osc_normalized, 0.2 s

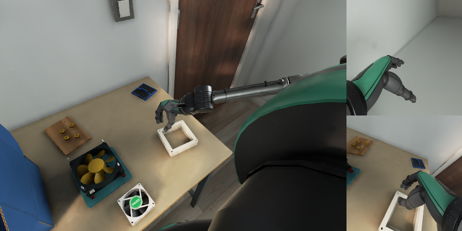R 412 -285 67, 5 30 -95, 99 -13 1, 29, tips 15 25 124, 23 68 126, 6 70 125, -10 40 66, -21 39 60. L 406 436 742, 99 -7 15, -3 -96 -27, 96, tips 15 12 123, 21 -106 124, 4 -106 125, -13 -107 122, -28 -104 102. Base. Head -39 46. Camera 88 -51 567, 50 -44 -75, -63 -78 4

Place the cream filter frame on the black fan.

[0.010, -0.179, -0.045, 0.043, -0.003, -0.035, 0.40, 0.000, 0.000, 0.000, 0.000, -0.006, -0.002, 0.000, 0.000, 0.000, 0.000, 0.000, 0.000, 0.000, 0.000, 0.000, 0.000, 0.000, 0.000, 0.000, 0.000, 0.000, -1.00, 0.000, 0.000, 0.000, 0.000, 0.000, 0.000, 0.000, 0.000, 0.000, 0.000, 0.000, 0.000, 0.000, 0.000, 0.000, 0.000, 0.000, 0.000, 0.000, 0.000]
